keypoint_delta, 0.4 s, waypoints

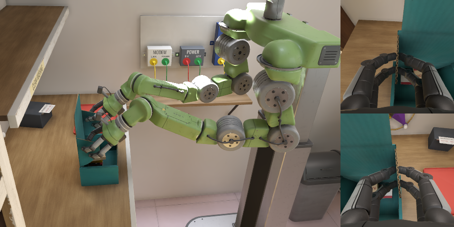R -285 697 1112, -76 64 -12, -15 0 99, 0, tips 18 -8 143, 18 7 143, -18 9 144, -18 -5 142. L -254 697 920, -76 64 -12, -17 -1 99, 0, tips 18 8 143, 18 -7 142, -18 -8 144, -18 6 142. Base. Camera 851, 2 50 86, 100 -5 0

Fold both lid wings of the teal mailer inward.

R519519501482473495482473495t500501500i500482490m500490496r500514492 L519520504480473499480473499t500499500i500517491m500510496r500486492 B500500500
